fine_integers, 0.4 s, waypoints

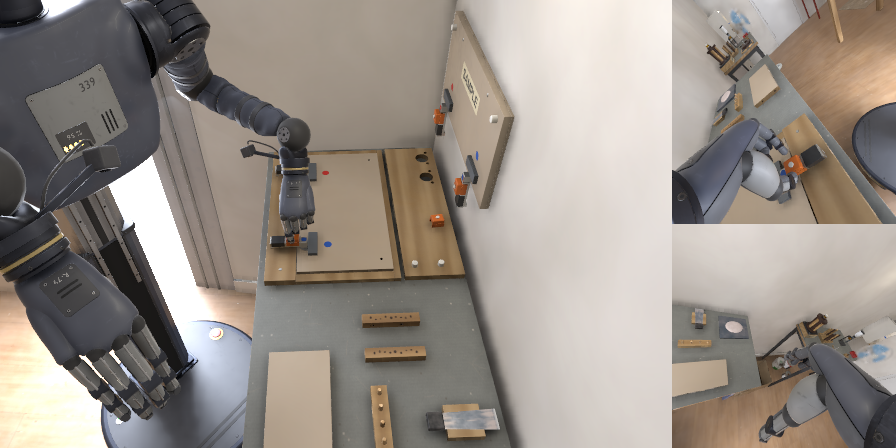R 504 -192 1302, 0 0 -100, 100 0 0, 96, tips 15 -12 123, 21 106 124, 4 106 125, -13 107 122, -28 104 102. L 255 285 927, 0 0 -100, -65 76 0, 17, tips 15 -25 124, 15 -69 125, 7 -45 63, -10 -42 56, -22 -42 51. Base. Camera 847 -263 1783, -44 53 -72, 77 63 -1
50408,-19232,130152,-22225,-22200,10,9600,1494,-1202,12307,2111,10563,12424,395,10632,12533,-1255,10667,12163,-2815,10435,10223,25522,28472,92743,-10958,29438,-9,1723,1485,-2460,12386,1503,-6870,12517,677,-4496,6283,-979,-4156,5623,-2201,-4184,5086,0,0,0

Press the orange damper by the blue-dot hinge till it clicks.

50405,-19231,130153,-22223,-22199,3,9600,1492,-1200,12307,2113,10562,12425,393,10631,12533,-1256,10666,12164,-2816,10434,10224,27068,26728,93355,-10970,29454,-12,1942,1486,-2281,12386,1504,-7022,12513,578,-4393,7290,-979,-4056,6223,-2115,-4037,5663,-6,2,0
